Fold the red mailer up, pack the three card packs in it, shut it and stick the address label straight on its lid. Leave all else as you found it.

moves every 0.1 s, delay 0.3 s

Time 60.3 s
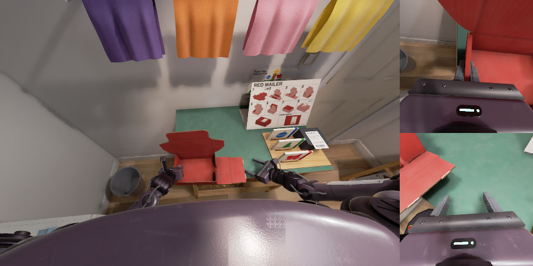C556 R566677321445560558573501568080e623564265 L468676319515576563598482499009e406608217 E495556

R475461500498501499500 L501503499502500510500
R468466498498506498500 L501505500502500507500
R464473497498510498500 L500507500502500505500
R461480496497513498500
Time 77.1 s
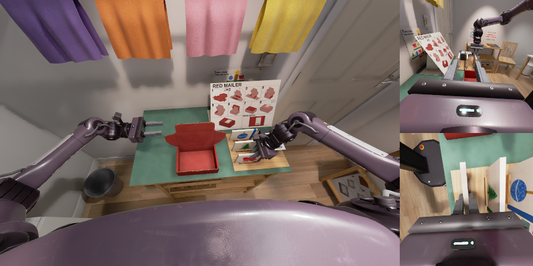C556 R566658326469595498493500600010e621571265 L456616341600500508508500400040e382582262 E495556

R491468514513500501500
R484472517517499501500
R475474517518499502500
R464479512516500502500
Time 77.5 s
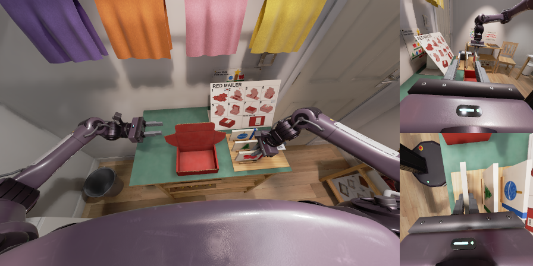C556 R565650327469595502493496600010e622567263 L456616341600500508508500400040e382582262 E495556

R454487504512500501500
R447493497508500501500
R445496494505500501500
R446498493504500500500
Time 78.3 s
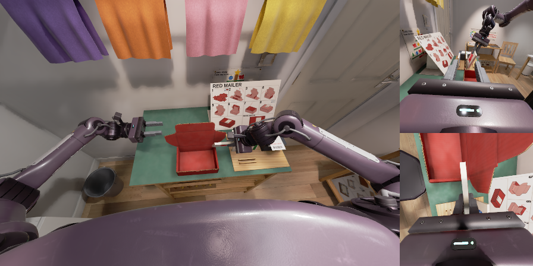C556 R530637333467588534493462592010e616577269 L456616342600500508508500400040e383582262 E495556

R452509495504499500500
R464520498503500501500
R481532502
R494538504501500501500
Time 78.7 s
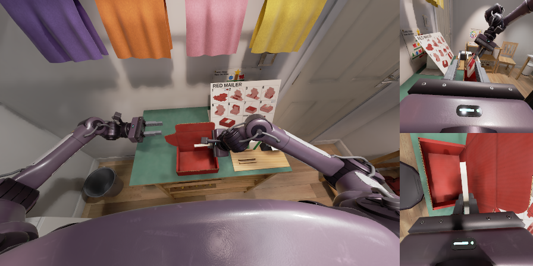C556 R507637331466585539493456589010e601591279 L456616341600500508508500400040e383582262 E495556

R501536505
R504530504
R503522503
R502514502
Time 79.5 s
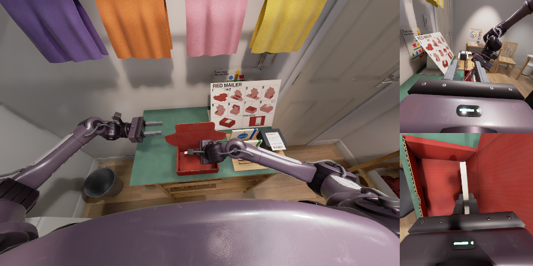C556 R496660333465584542493453588010e595597277 L456616341600500508508500400040e383582262 E495556

hold
R502500499
hold
hold
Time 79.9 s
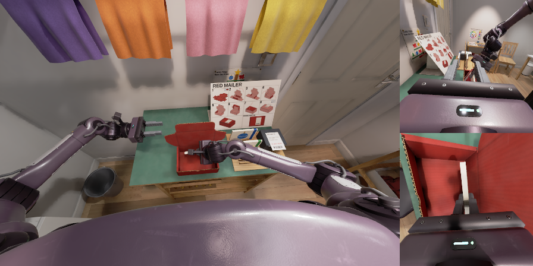C556 R496660333465584542493453588010e595597277 L456616341600500508508500400040e383582262 E495556

hold
R501500498500500499540
R501500497500500499540
R501500497500500500540
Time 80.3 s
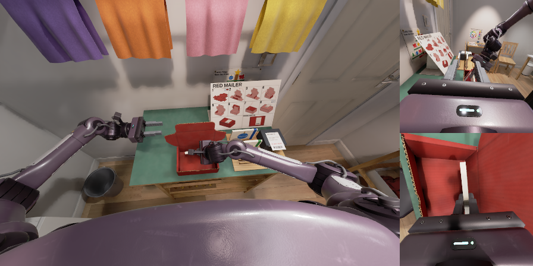C556 R496660333465584542493453588010e596597277 L456616341600500508508500400040e383582262 E495556

R501500497500500500540
R501499498500500500540
R501500498499500500530
R501504498496500500500
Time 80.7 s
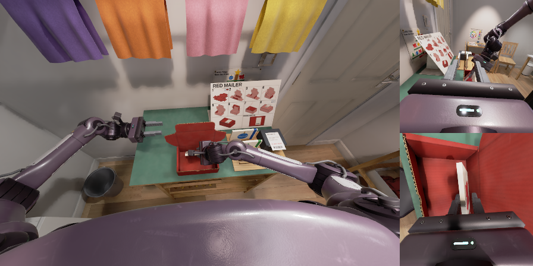C556 R496661333466584542493453588033e596597277 L456616341600500508508500400040e383582262 E495556

R501509498493500500500
R501512495492500499500
R501513491492500499500
R502513488492500499500e493502504
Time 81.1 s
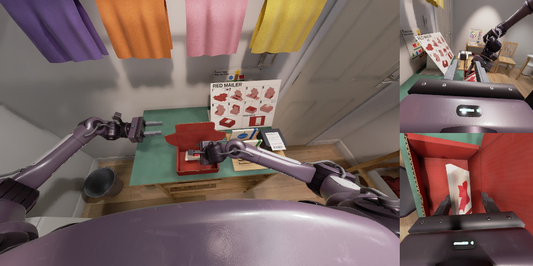C556 R496662332466586539493457590070e595598277 L456616341600500508508500400040e383582262 E495556

R502512488491500500500
R502511488490500500500
R502506488491500499500
R501485491494500499500
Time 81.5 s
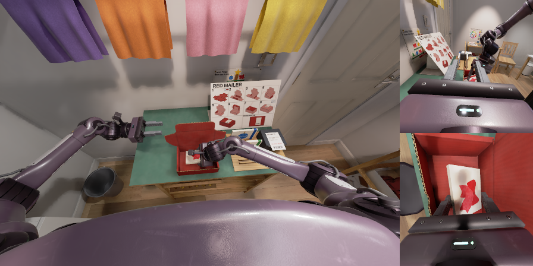C556 R497668328467590528492468595070e592599278 L456616341600500508508500400040e383582262 E495556

R502463495
R510456497
R520459498
R535470501e526478503
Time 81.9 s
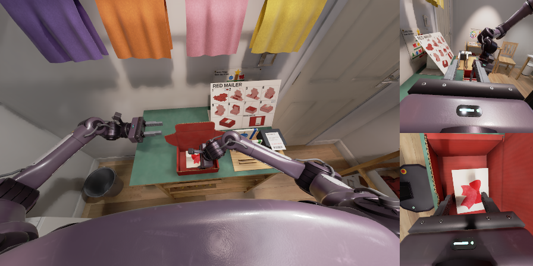C556 R497665324468593517493479598070e589600279 L456616341600500508508500400040e383582262 E495556

R548481504e539469496
R553486505e541469487
R553487505
R552488504
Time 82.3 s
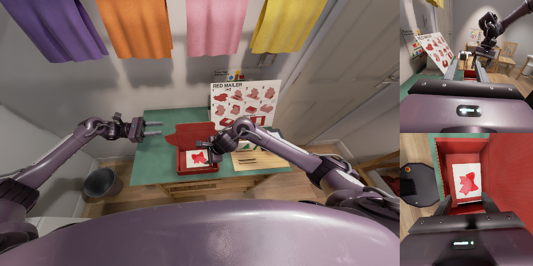C556 R508650324468593517493479598070e596594282 L456616341600500508508500400040e383582262 E495556

R551488505
R551488506
R550489510
R548491517
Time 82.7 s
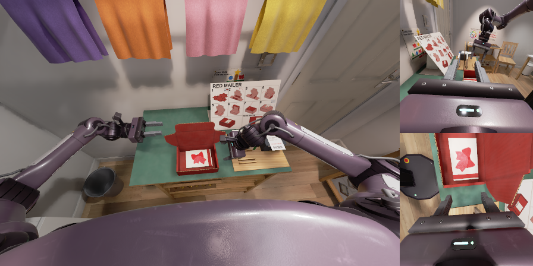C556 R531645327468593517493479598070e612581274 L456616341600500508508500400040e382582262 E495556

R545494525
R540497533
R534498534500499500500
R519499521
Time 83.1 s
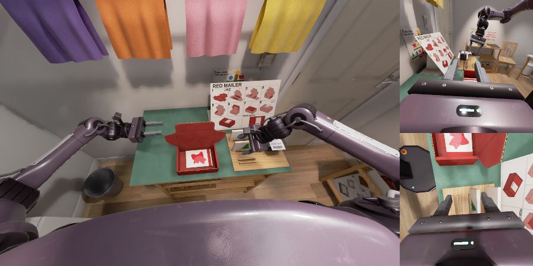C556 R553641333468593517492479598070e622567266 L456616342600500508508500400040e382582262 E495556

R506499506
hold
hold
hold
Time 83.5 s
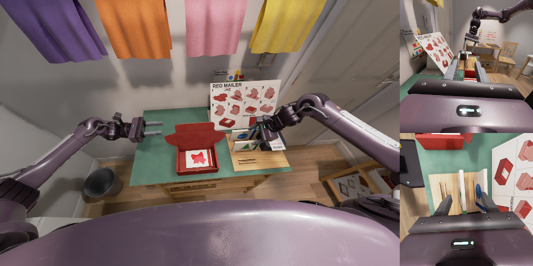C556 R564640345467593516492480598070e621567267 L456616341600500508508500400040e382582261 E495556

hold
hold
R499500499
hold
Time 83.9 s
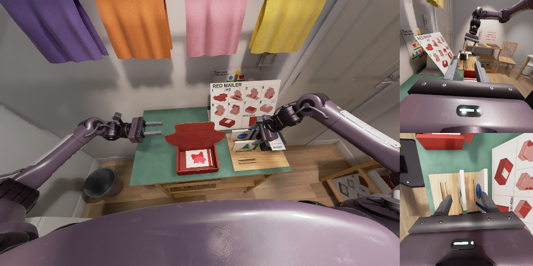C556 R564640345468593517492479597070e621567268 L456616341600500508508500400040e382582262 E495556

hold
hold
hold
R499514499495501499470
R499528498489502499500
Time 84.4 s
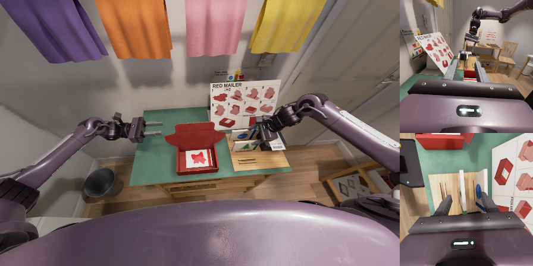C556 R564640345468593517492479598070e621567268 L456616341600500508508500400040e382582262 E495556

R498530498489501499500
R499525498491501499500e486511519
R499522497493500499500e489505517
R500518498495500499500e489505514
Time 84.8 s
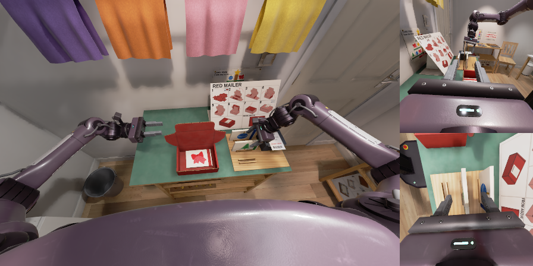C556 R564648344468595508493490599066e618572272 L456616342600500508508500400040e382582262 E495556

R500510498497500500500
hold
hold
hold
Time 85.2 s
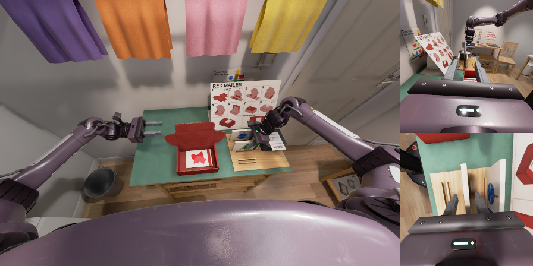C556 R564658344469595498493500600040e613575278 L456616341600500508508500400040e382582261 E495556

hold
hold
hold
R500499499
hold
hold
R500499499500500500460
hold
R500499499
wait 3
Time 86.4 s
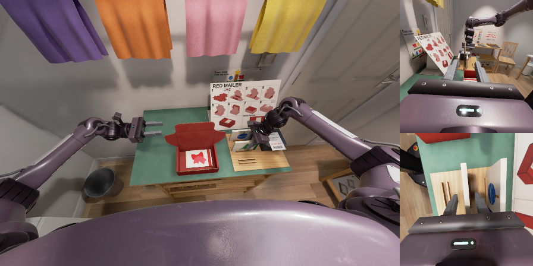C556 R564658344469595498493500600039e612575279 L456616341600500508508500400040e382582262 E495556

hold
hold
R500491498501500500500
R499477497e506489499
R497469494506500500500
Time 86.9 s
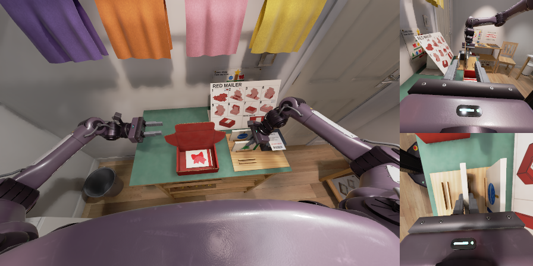C556 R564658344469595498493500600010e612575279 L456616341600500508508500400040e382582262 E495556

R494469489512500501500
R488472485517499502500
R480474484518498502500
R468479485515499502500
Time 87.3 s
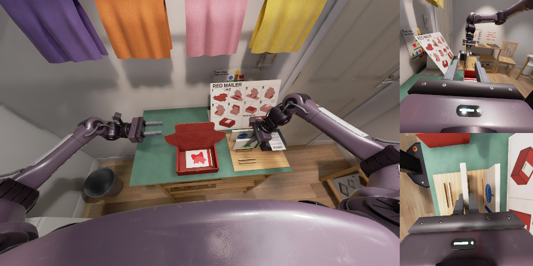C556 R563650343469595502493496600010e616571276 L456616341600500508508500400040e382582261 E495556

R456486489511500501500
R449493491508500501500
R447497493506499501500
R448498493504499501500
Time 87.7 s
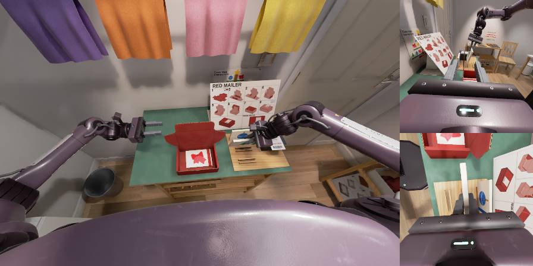C556 R554639338467591525492471595010e624561265 L456616342600500508508500400040e382582262 E495556

R448497492504500501500
R448497491505500500500
R447497492505500500500
R449500494504500501500e464526526
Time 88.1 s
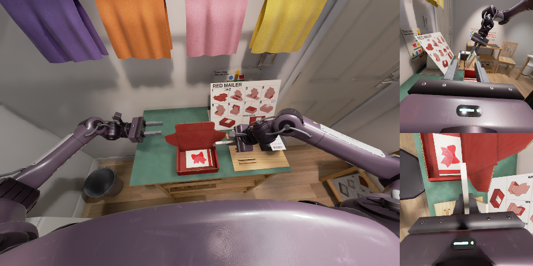C556 R531637334466588533492462592010e618572270 L456616342600500508508500400040e383582262 E495556

R451505494504500501500e463523522
R460514497e470520512
R476527501502500500500e483515501
R490535504e495509495
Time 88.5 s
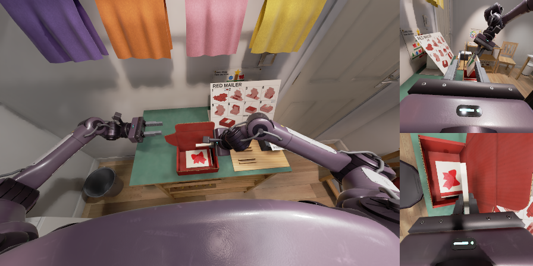C556 R508637332466585539492456590010e604585282 L456616341600500508508500400040e383582262 E495556

R499534505
R503528505
R503522503
R502514501
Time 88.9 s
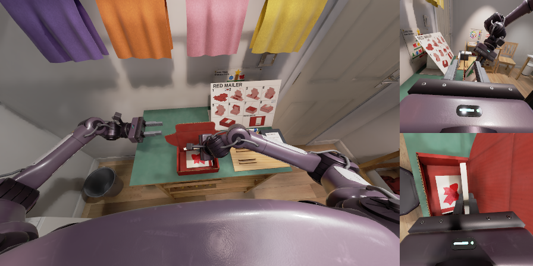C556 R496647332466584541492454588010e596592284 L456616341600500508508500400040e383582262 E495556

hold
R501500499
hold
hold
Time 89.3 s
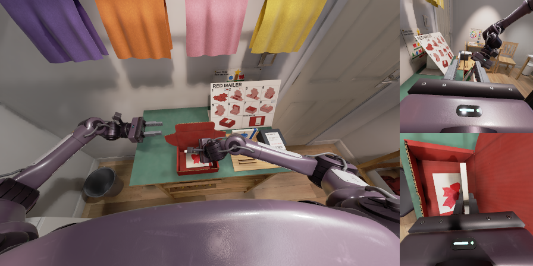C556 R496657334466584542492453588010e595594282 L456616341600500508508500400040e383582262 E495556

hold
hold
R502499499
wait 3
R501500499501500500540
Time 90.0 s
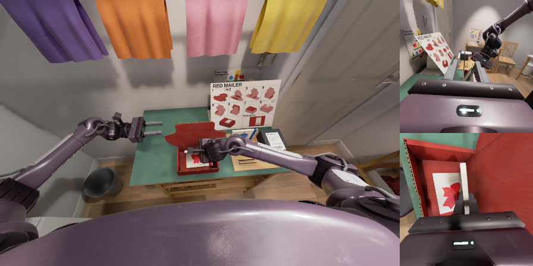C556 R496658334466584542492453588010e596594282 L456616341600500508508500400040e383582262 E495556

R501500498501500500540
R501499497500500500540
R501499497500500500540
R501499497500500500540
R502501497499500500533
